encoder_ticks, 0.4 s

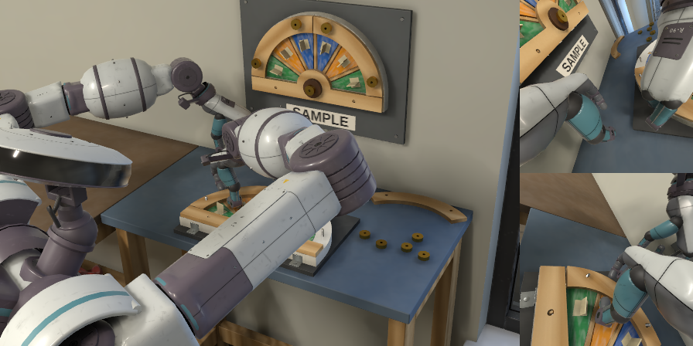R joints 144 1 -109 86 103 -37 7, 689 345 874, 3 0 -100, 25 97 1, 30, tips 24 23 133, 25 91 135, 9 55 79. L joints 140 71 -99 92 105 -58 -18, 793 445 928, 2 0 -100, -81 59 -2, 29, tips 21 -24 153, 22 -91 154, 9 -55 92. Torso joints 269. Camera -110 -924 1755, 51 72 -48, 80 -60 -5
3687,2059,811,3027,3223,1632,2125,30,24,23,133,25,91,135,9,55,79,3643,2860,927,3098,3244,1393,1840,29,21,-24,153,22,-91,154,9,-55,92,269

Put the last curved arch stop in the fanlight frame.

3692,2093,830,3007,3265,1602,2075,30,24,23,133,24,91,135,9,54,91,3644,2858,927,3098,3243,1393,1841,29,21,-24,153,22,-91,154,9,-55,93,268
